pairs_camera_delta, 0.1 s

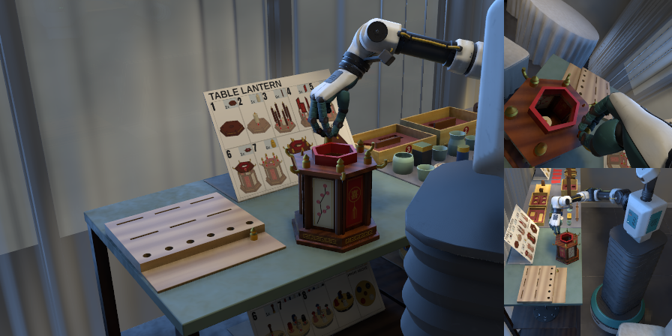R 177 -83 1305, 2 95 30, -94 12 -32, 2, tips 15 38 124, 24 51 124, 6 59 125, -10 43 58, -22 41 53. Base. Camera 611, -5 -93 -36

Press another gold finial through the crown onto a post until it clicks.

position x=+1 y=+0 z=+1 rotation rx=+0.1 ry=-0.3 rz=+0.6 grip=-2 thumb thumb_x=+0 thumb_y=+10 thumb_z=-4 index index_x=-1 index_y=-2 index_z=-1 middle middle_x=+0 middle_y=-8 middle_z=-4 ring ring_x=+0 ring_y=+0 ring_z=-1 little little_x=+1 little_y=+1 little_z=-1 | base forward=+0 left=+0 turn_left=+0.0
